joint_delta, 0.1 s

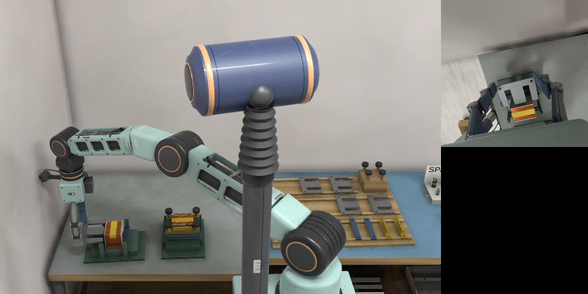R joints -51 68 12 39 -11 73 -32, 422 569 77, 0 0 -100, 100 2 0, 96. Torso joints 347. Base. Camera -963 244 1170, 85 -4 -52, -6 -100 -1

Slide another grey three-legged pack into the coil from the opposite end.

R501509499509499482500490 B500500500
